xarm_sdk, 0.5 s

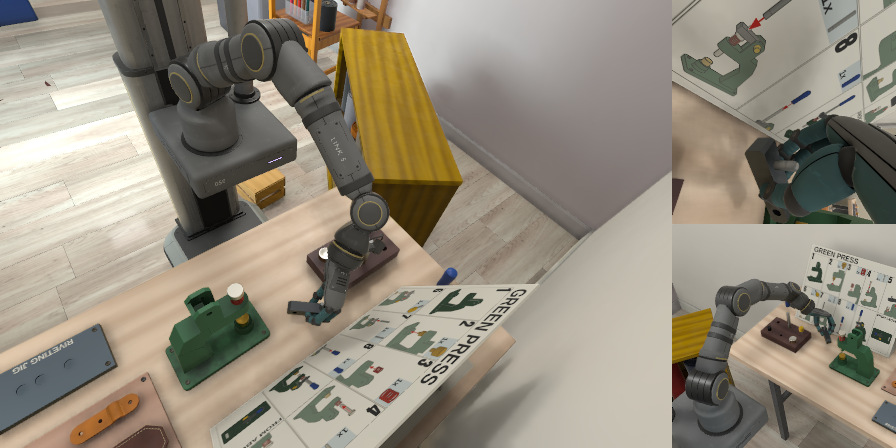R 580 -51 58, -29 -38 -88, 79 -61 0, 14, tips 14 27 104, 21 53 105, 4 53 105. Base. Camera 764 -235 672, -41 44 -80, 61 78 12
arm.set_servo_cartesian([579.9, -51.3, 57.6, 179.9, 28.8, 52.6])
arm.set_gripper_position(144)
arm.move_thumb(13.8, 26.8, 104.3)
arm.move_index(20.5, 53.4, 105.3)
arm.move_middle(4.3, 52.7, 105.3)
base.move(0.0, 0.0, 0.0)

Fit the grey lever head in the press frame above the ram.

arm.set_servo_cartesian([563.0, -95.5, 179.3, 180.4, 28.7, 74.4])
arm.set_gripper_position(0)
arm.move_thumb(15.0, 50.9, 94.3)
arm.move_index(17.9, 41.0, 101.1)
arm.move_middle(4.2, 39.7, 99.4)
base.move(0.0, -0.1, 0.0)
